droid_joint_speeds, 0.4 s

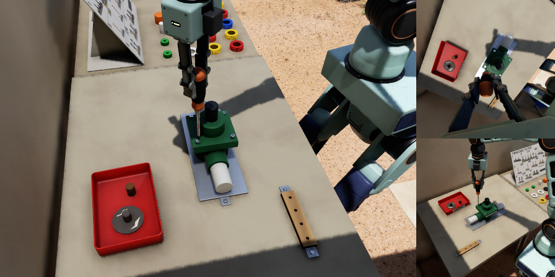R joints 17 21 21 91 -8 70 63, 522 -4 271, -1 0 -100, -84 -55 1, 29. Torso joints 346. Base. Camera 726 516 717, -27 -62 -74, -92 40 1

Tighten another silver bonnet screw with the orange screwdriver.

[0.30, 0.07, 0.43, 0.00, -0.21, 0.03, -1.92, 1.00, 0.002, 0.000, 0.000, 0.000]
